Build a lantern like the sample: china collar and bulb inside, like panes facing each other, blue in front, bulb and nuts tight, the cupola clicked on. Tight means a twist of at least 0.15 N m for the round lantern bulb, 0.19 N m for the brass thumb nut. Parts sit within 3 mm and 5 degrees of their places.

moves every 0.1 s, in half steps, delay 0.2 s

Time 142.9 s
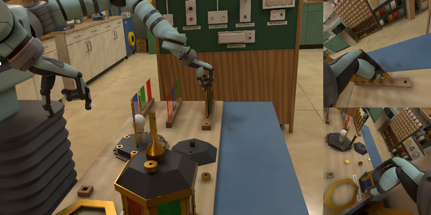C520 R453550394500600500591500542041t513503604i513575605m505537562e372484347 L534583520507597479405500467000t512471604i514455606m505463556e459498558

L458432463500472500500m500499499
L451434458500468500500
L447440457500466502500e493446461
L447446455500464502500
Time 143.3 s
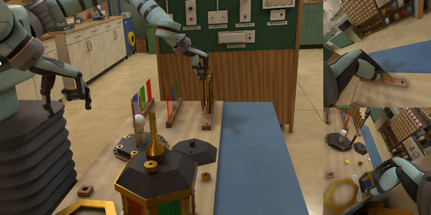C520 R453550394500600500591500542041t513503604i513575605m505537562e372484347 L529571515511597479410500456000t513471604i514455606m505463554e457489557

L449450455500464502500
L449454455500464502500
L447456455502464502500
L447458455502464502500
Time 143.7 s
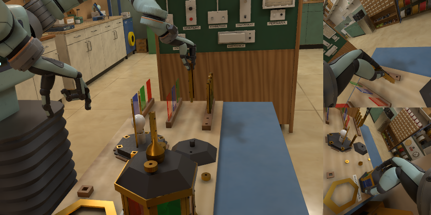C520 R452550394500600500591500542041t513503604i513575605m505537562e372484347 L518559506515597482425500434000t513471604i514455606m505462553e455478549

L449460455500466500500
L449460455500464500500
L449462457500464502500
L449466455500464502500
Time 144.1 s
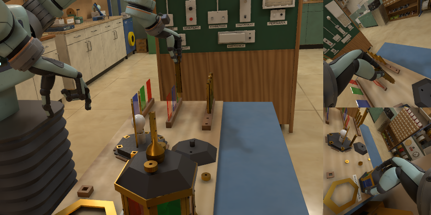C520 R453550394500600500591500542041t513503604i513575605m505537562e372484347 L508550496519597487445500417000t513471604i514455606m505462553e453471538

L449468455500464502500
L449468455500464500500
L449472457500464500500
L449474457500466502500
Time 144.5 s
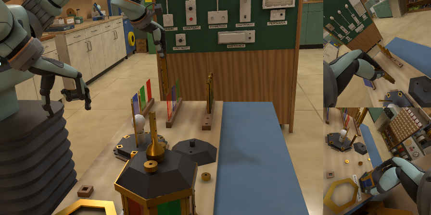C520 R452550394500600500591500542041t513503604i513575605m505537562e372484347 L497543486522597493469500405000t513471604i514455606m505462553e450466525

L449476457500466502500
L449480459500464500500
L449484457500464500500
L449490457498466500500
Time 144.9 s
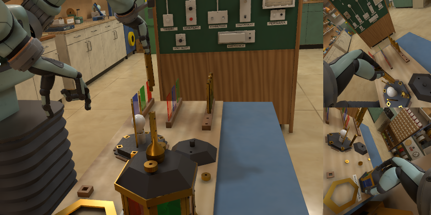C520 R452550394500600500591500542041t513503604i513575605m505537562e372484347 L486538476522597499495500400000t513471604i514455606m505462553e447465514

L451502458498466500500
L454520462500468502500
L462536471500474502500
L479546486498486500500
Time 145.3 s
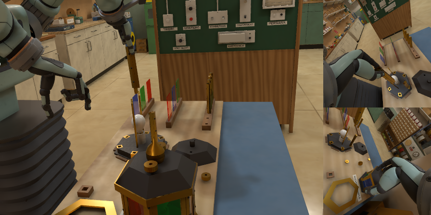C520 R452550394500600500591500542041t513503604i513575605m505537562e372484347 L475536466522597505522500402000t513471604i514455606m505462553e445467503

L491548498498496500500
L497544505
L499542504
L498540502
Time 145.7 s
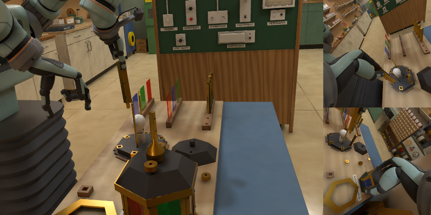C520 R453550394500600500591500542041t513503604i513575605m505537562e372484347 L470546462521597508534500406000t513471604i514455606m505462553e447474498

L498540502
L498540502
L498540502
L499540504
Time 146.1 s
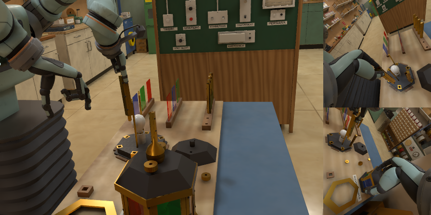C520 R452550394500600500591500542041t513503604i513575605m505537562e372484347 L470556462521598508534500406000t513471604i514455606m505462553e450480497

L497540505
L496540503
L498540502
L498540502
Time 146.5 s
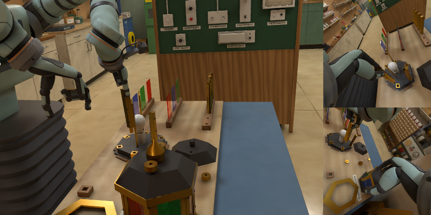C520 R453550394500600500591500542041t513503604i513575605m505537562e372484347 L470565462521598508534500406000t513471604i514455606m505462553e453487496

L498540502
L498536502
L498526502
hold
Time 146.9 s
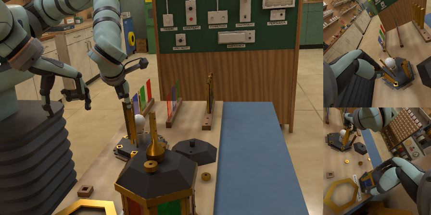C520 R452550394500600500591500542041t513503604i513575605m505537562e372484347 L470575462521598508534500406000t513471604i514455606m505462553e454494495

hold
hold
hold
hold
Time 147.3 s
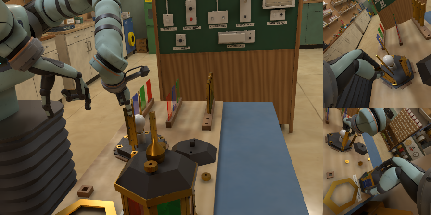C520 R453550394500600500591500542041t513503604i513575605m505537562e372484347 L470579462521598508534500406000t513471604i514455606m505462553e455496494

L499498504
hold
L497496505
hold
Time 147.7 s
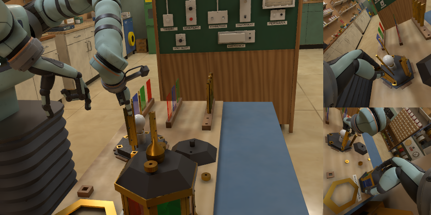C520 R452550394500600500591500542041t513503604i513575605m505537562e372484347 L471579462521598507534500406000t513471604i514455606m505462553e455496494

hold
L498500502500498500500
L499502504500496500500
L499502504500496500500
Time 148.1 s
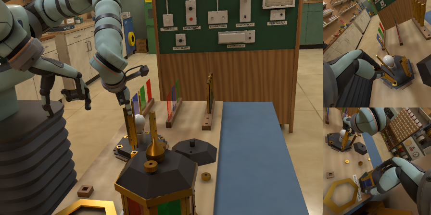C520 R452550394500600500591500542041t513503604i513575605m505537562e372484347 L470579462521598508534500406000t513471604i514455606m505462553e455496494

L498502502500496498500
L498502502500496498500
L497500505500496500500
hold
